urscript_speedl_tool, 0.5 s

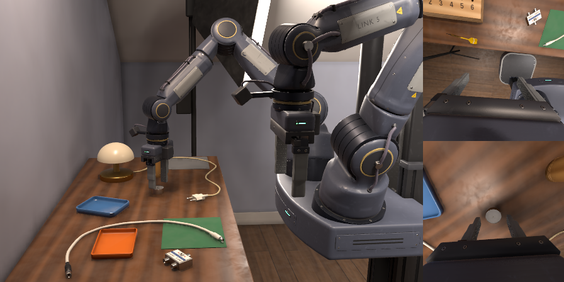R -160 453 1312, -1 100 0, 43 0 90, 58. L 134 250 747, 0 100 0, -9 0 100, 110. Base. Camera 490, 0 24 97, 100 0 0

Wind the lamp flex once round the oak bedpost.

speedl(in_tool([-0.141, 0.011, -0.087, 0.00, -0.01, -1.01]), a=5) # right
rq_move(120) # right
speedl(in_tool([0.000, 0.000, 0.000, 0.00, 0.00, 0.00]), a=5) # left
rq_move(0) # left
set_base([0.000, 0.000, 0.000])
